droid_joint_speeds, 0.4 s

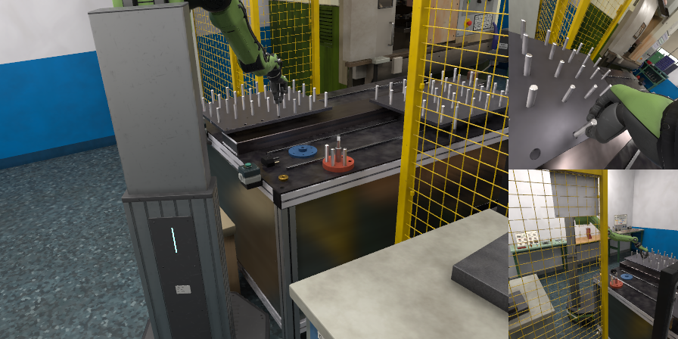R joints 37 14 42 -43 17, 669 -334 171, 2 -1 -100, 93 -38 3, 7, tips 15 36 124, 23 59 125, 6 55 125, -10 41 62. Torso joints 943. Base. Camera -1259 -327 747, 90 6 -43, 3 -100 -7

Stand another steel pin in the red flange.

[-0.43, 0.19, 0.80, -0.48, 0.40, 1.00, 0.000, 0.000, 0.000, 0.000, 0.000, 0.000, 0.000, 0.000, 0.000, 0.000, 0.000, 0.000, 0.000, 0.000, 0.000, 0.000]
